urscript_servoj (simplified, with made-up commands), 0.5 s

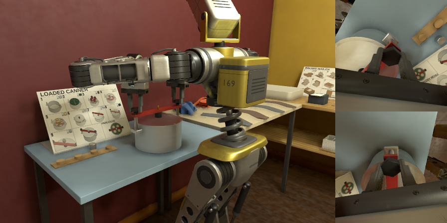R joints 92 36 -90 121 -89 90 165, 348 -96 204, 1 0 -100, -98 -18 -1, 33. L joints 83 50 -80 126 88 -96 -165, 348 168 203, 0 0 -100, 87 50 0, 33. Torso joints 432. Base. Camera -543 821 469, 70 -67 -24, -69 -73 0
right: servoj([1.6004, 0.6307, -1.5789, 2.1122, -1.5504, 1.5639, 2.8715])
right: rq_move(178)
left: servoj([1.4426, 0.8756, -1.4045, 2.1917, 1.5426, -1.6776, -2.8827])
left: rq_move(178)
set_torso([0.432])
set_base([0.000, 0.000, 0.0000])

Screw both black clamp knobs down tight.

right: servoj([1.5982, 0.6321, -1.5799, 2.1103, -1.5532, 1.5632, 2.8518])
right: rq_move(143)
left: servoj([1.4407, 0.8757, -1.4045, 2.1922, 1.5415, -1.6775, -2.8610])
left: rq_move(144)
